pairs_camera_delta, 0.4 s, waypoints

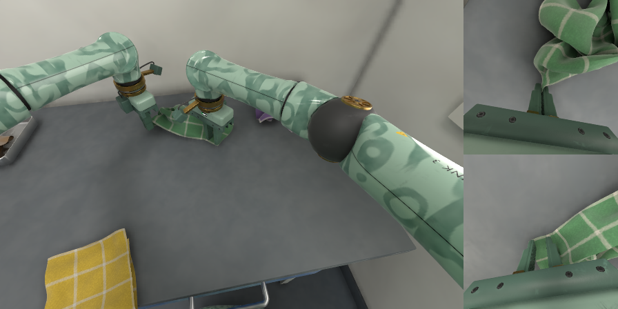R -53 -49 607, -1 61 79, -79 -49 37, 21. L -245 -88 616, -1 61 79, 71 55 -43, 2. Base. Head 0 52. Camera 1323, 0 -62 -79

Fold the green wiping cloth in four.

R: position x=+1 y=+3 z=+3 rotation rx=-0.5 ry=+0.0 rz=+0.0 grip=-5 | L: position x=+0 y=+0 z=+1 rotation rx=+0.0 ry=+0.0 rz=-0.1 grip=-2 | base forward=+0 left=+0 turn_left=+0.0 | head pan=+0.1 tilt=+0.0
